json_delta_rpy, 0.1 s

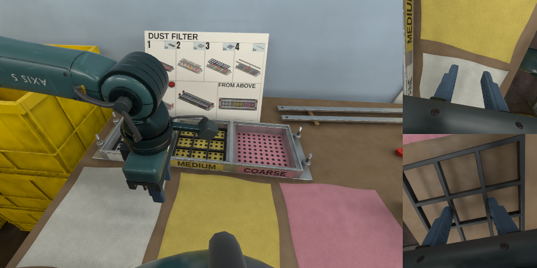R 306 -532 50, 0 0 -100, 100 -3 0, 56. L 307 102 142, 0 0 -100, -100 1 0, 37. Base. Head 6 43. Camera 112 8 464, 73 7 -68, 10 -100 0

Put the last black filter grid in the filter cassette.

{"right": {"position": {"x": 2.7, "y": 4.3, "z": 7.6}, "grip": 0.42}}
